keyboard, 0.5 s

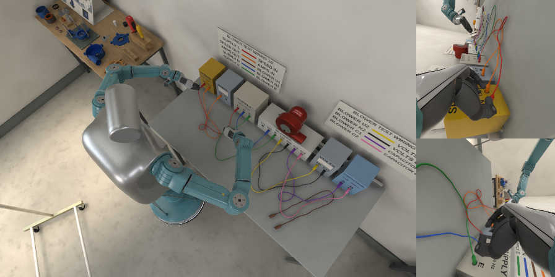R 18 1246 603, 31 78 55, -87 0 49, 13, tips 18 27 107, 18 67 108, 6 43 74. L -209 1280 949, 50 79 35, -71 15 69, 13, tips 17 -27 107, 17 -67 108, 6 -44 74. Base. Camera 1358, -10 91 41, 99 11 0

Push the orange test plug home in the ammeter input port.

R> a49 f16 w126 k1 e8 L> a118 r26 w14 i3 e9 j1
